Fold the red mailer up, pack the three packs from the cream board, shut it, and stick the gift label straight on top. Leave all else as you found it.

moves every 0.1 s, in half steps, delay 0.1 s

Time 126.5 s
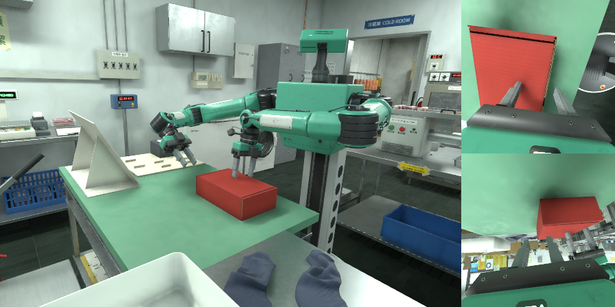C515 R465574494558561445566506575036e454544615 L516586495488599492579514560068e589525435

R434480606504512526500e517456597 L500476498
R432484608504512526500e523458594 L498454488502500500460
R436488610504512526500e529458591 L499448446504500497460
R440490611504512528500 L500458399505500495463
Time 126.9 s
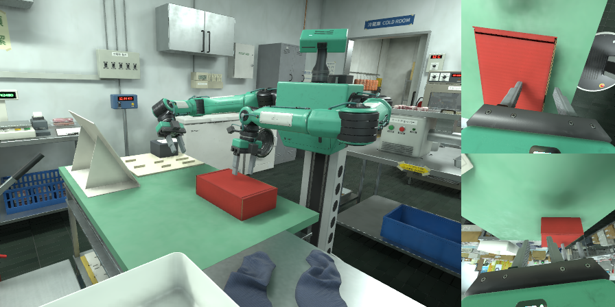C515 R449569519537572442571519568036e459532642 L515580493489599492579513560045e591522434

R445492612504512528500 L503468372505500493500
R451494616506514527500 L510474369505500493500e555486472
R460496622505514525500 L523482374505500493500
R469496625504512526500 L536488376505500493500
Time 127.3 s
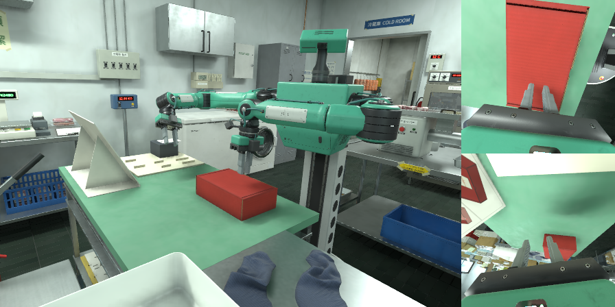C515 R439568539519579441572529563036e467526657 L515575471494600496580507560019e601520429

R479498626504512526500 L546496377505500491500
R485498625504512528500 L545498385503500494500
R491500628504514528500 L528500426503500495500
R497500630504514526500 L512500472
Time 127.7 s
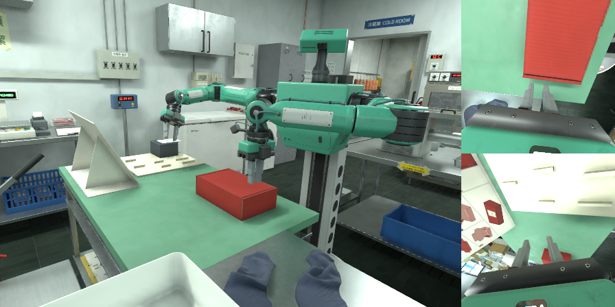C515 R433568565499582442570542557036e483515676 L523573446499600500580501560019e614520424

R502502631504514526500e608456566 Le496494503
R505502628504512526500
R507502628506512527500
R509502626506512527500
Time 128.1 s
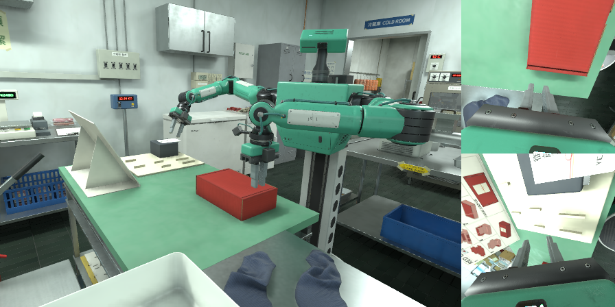C515 R433568592477581445567554552036e507505691 L524573442500600501580499560019e616520423

R509502626504514526500
R508500630504514526500e613502531
R508502630504514526500
R507502622504512526500
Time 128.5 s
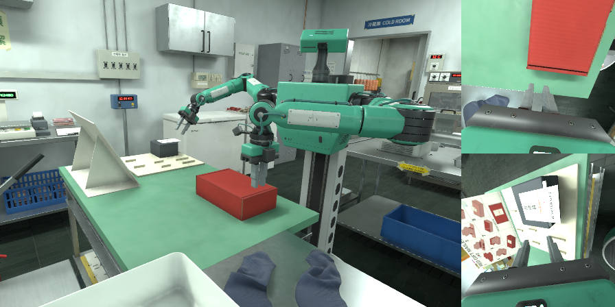C515 R434569619457576451560565547036e531501698 L524574442500600501580499560019e616520423

R507502578504508516500
R504498528 L502498500
hold
R502498498500500500500
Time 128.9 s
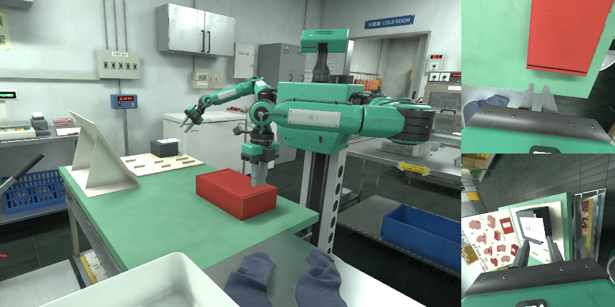C515 R435569636446571455554571545036e545504700 L524573442500600500580500560019e615520423

hold
hold
hold
hold
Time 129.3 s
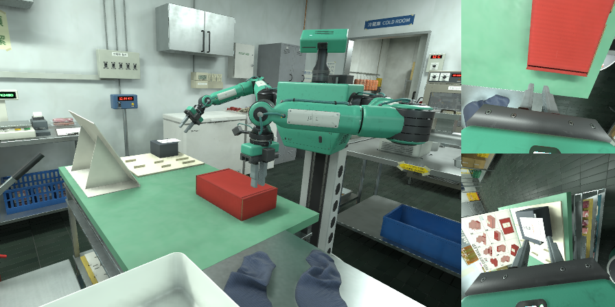C515 R435569636446571455554571545036e545504701 L524573442500600500580500560019e615520423

R502496500 L504498499
R505494503 L506496503
R506492503 L508496503
L506496501
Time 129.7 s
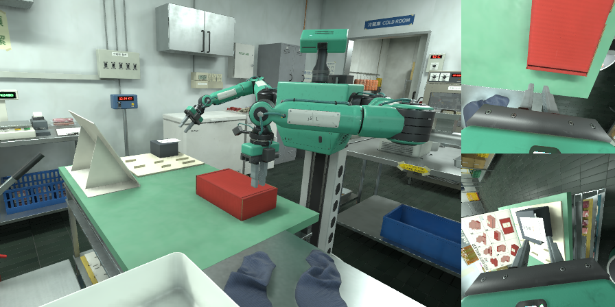C515 R435569636446571455554570545036e546504701 L525573442500600500580499560019e616520423

hold
hold
hold
R486534484
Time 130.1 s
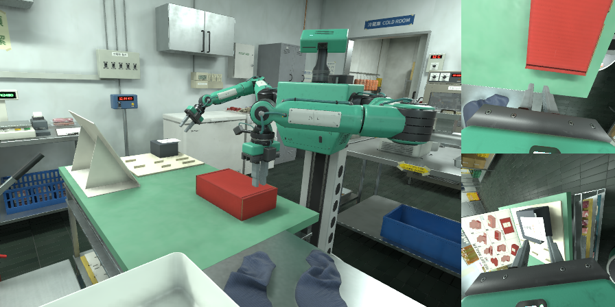C515 R435569636446571455554570545036e546504701 L525573442500600500580500560019e616520423

R469566468
R458572461
R463554467500500500484e426502488
R481518480e458504492
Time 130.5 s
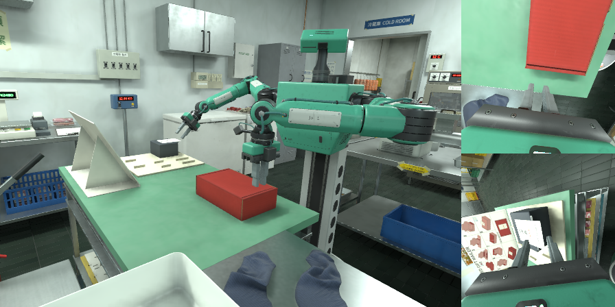C515 R429579631446571455554570546036e533504699 L525573442500600500580500560019e616520423

R495488493500500502485
R500474498
R497478496500500500493
R498486498
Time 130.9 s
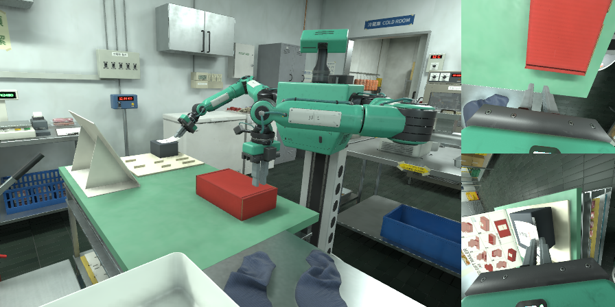C515 R427580628446571455554571546008e529504698 L525573442500600500580500560019e616520423

R502494502
hold
R502496502
R500476498
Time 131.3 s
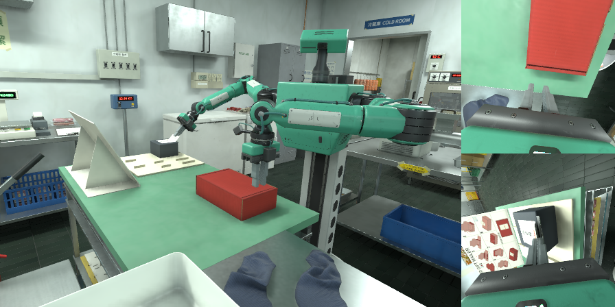C515 R426578627446571454554571545000e529504698 L525573442500600500580499560019e616520423

R495452495
R491432493
R491424491
R493420491e504492499
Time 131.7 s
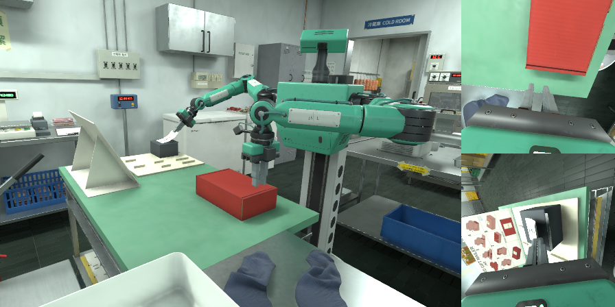C515 R425571626446571455555570546000e530502698 L525573442500600500580500560019e616520423

R493426491e500498500
R497454494
R500482498
R502496500
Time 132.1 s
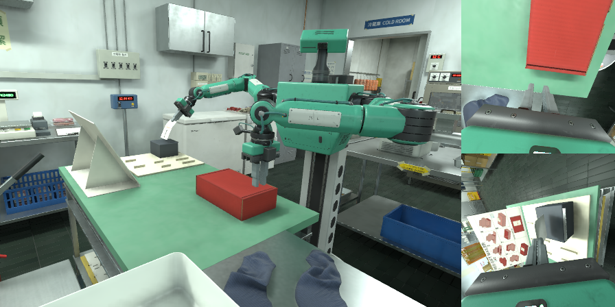C515 R423557625446571455555570546000e531501698 L525573442500600500580500560019e616520423

hold
R505496491
R515498449
R525500402e453464480
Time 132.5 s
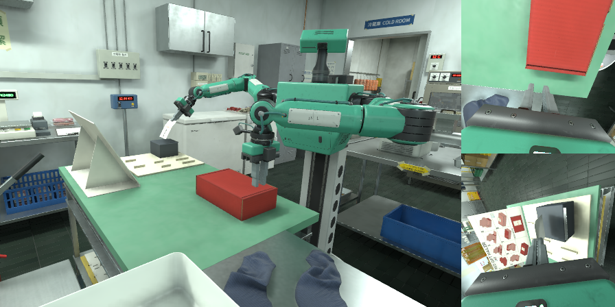C515 R423557624446571455554570546000e531501698 L525573442500600500580500560019e616520423

R531500375500502500500e434470475
R533500368e422494474
R531500375e414518473
R531500375e403540469
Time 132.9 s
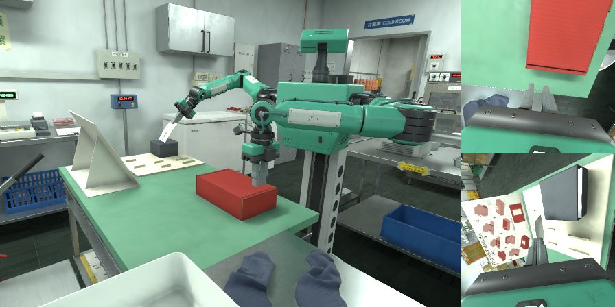C515 R428557601446571456555570546000e519496693 L525573442500600500580499560019e616520423

R531498375
R533498374
R537498374
R541500373
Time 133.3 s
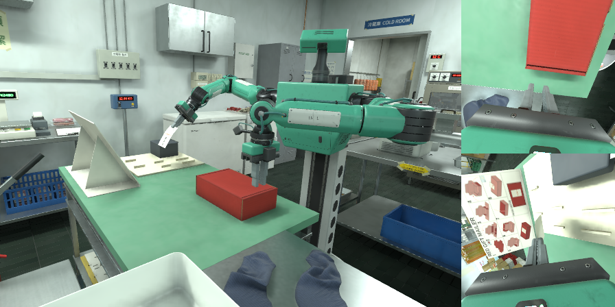C515 R434558575446571455555570545000e498505686 L525573442500600500580500560019e616520423

R544500379500502500500
R550500380
R557500383
R563500384e409576365
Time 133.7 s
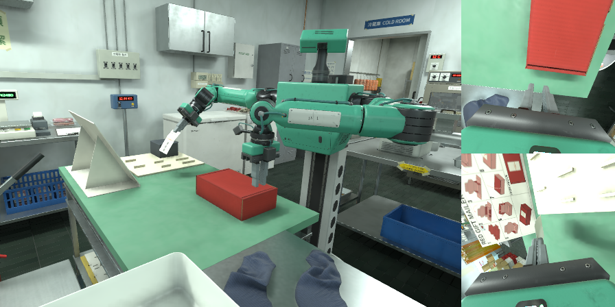C515 R442558549445571456555570545000e474520667 L525573442500600500580500560019e616520423

R570500390
R576500393
R583502400500502500500
R588502403
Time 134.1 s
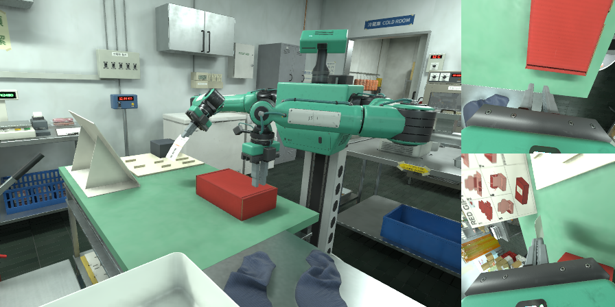C515 R456559526445571456555570545000e457535637 L525573442500600500580500560019e616520423

R594502406
R599504412e494528337
R602504418e499488347
R604502421e506448350
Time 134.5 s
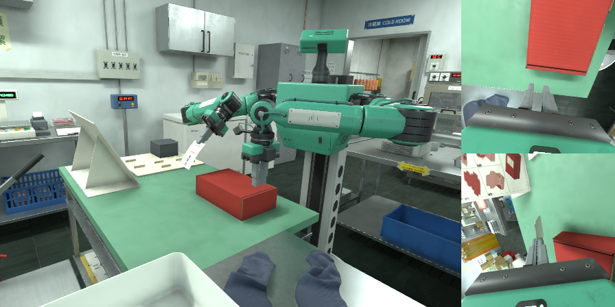C515 R477560504445571456556570544000e453542595 L525573442500600500580499560019e616519423

R607502423e511420355
R607502423e527406355
R606502421500502500500
R599500426e553398370 Le496502501
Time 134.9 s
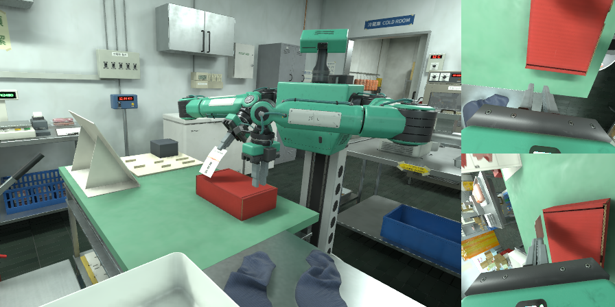C515 R496561490444571456555571544000e455529572 L525573442500600500580499560019e616520423

R563504457e540410422
R522496487e515450476
Re498502502
R497496505
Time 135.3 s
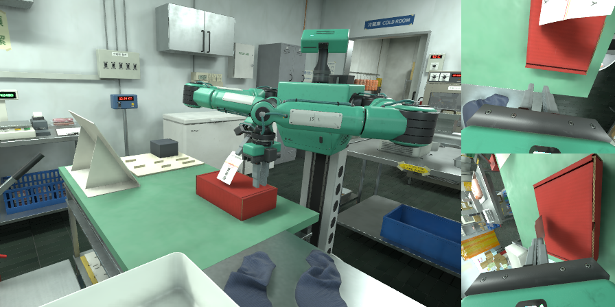C515 R510561479443570457555571543000e463515554 L526573442500600501580499560019e616520423

hold
hold
hold
hold
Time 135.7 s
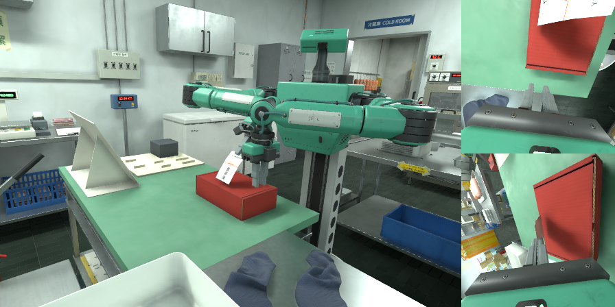C515 R509561479444571457556571543000e463515554 L525573442500600501580500560019e616520423

R499500504
hold
R500498502
hold
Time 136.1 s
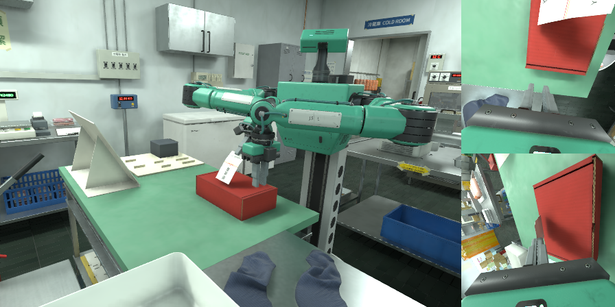C515 R509561480444571457556571543000e463515554 L525573442500600501580500560019e616520423

R502500502500498500500
R505506503500494500500
R503512506498492500500
R503516504
R509524509 L485502524498498500500
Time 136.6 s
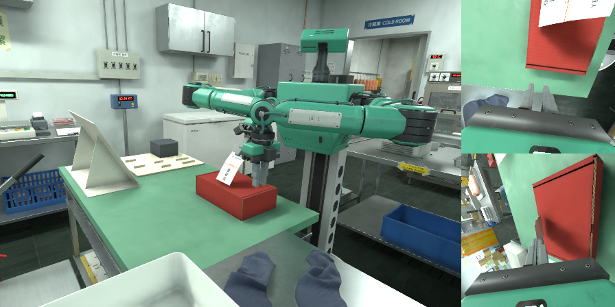C515 R509563480445570455554571545000e462516555 L525573442500600501580500560019e616520423

R523534519e505510489 L460508562
R530544528497500505500e515494476 L440512593500496500500
R528550526489500512500e525478462 L433514602500496500500
R525556521483500521500e537470445 L433522602500496500500e411510540
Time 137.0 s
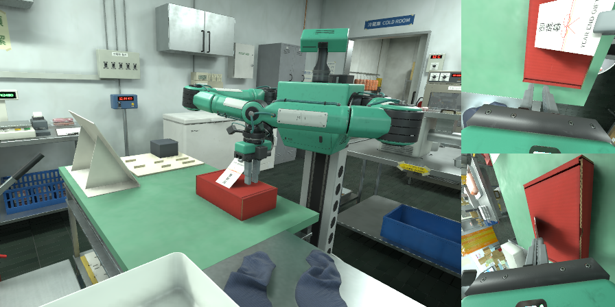C515 R513570483445569454553572544000e463517553 L518575452500600500579500561019e607520426

R518558516479500527500e549472431 L439532597500496502500e415516546
R514542510481500523500e546482439 L456536575500496502500e436518537
R507522505e528496468 L479534539
L495522509
